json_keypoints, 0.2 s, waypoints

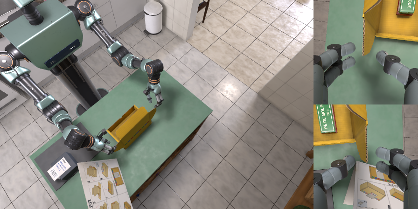R 667 -176 245, 26 33 -91, 97 -8 25, 30, tips 0 -24 146, 12 22 146, -12 23 146. L 670 162 245, 25 -34 -91, -97 -6 -25, 30, tips 0 24 146, 12 -23 146, -12 -23 146. Base. Camera 1002 -160 1251, -28 30 -91, 74 67 -1
{"right": {"points": [636.1, -216.4, 354.2, 643.0, -174.4, 239.3, 690.9, -178.2, 251.4], "thumb": [0.0, -24.2, 145.6], "index": [11.5, 22.3, 146.3], "middle": [-11.5, 22.6, 146.3]}, "left": {"points": [639.8, 202.2, 353.7, 645.9, 160.2, 238.7, 694.1, 163.3, 251.0], "thumb": [0.0, 24.1, 145.7], "index": [11.5, -22.8, 146.3], "middle": [-11.5, -22.9, 146.5]}, "base": [0.0, 0.0, 0.000]}

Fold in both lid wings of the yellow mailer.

{"right": {"points": [639.5, -213.1, 348.1, 645.1, -171.9, 233.4, 688.3, -175.2, 242.9], "thumb": [0.0, -22.2, 145.6], "index": [11.5, 21.3, 146.3], "middle": [-11.5, 20.6, 146.3]}, "left": {"points": [643.6, 200.4, 347.3, 648.7, 158.1, 232.9, 691.9, 160.9, 242.5], "thumb": [0.0, 22.1, 145.7], "index": [11.5, -20.8, 146.3], "middle": [-11.5, -20.9, 146.5]}, "base": [0.1, -0.1, 0.000]}
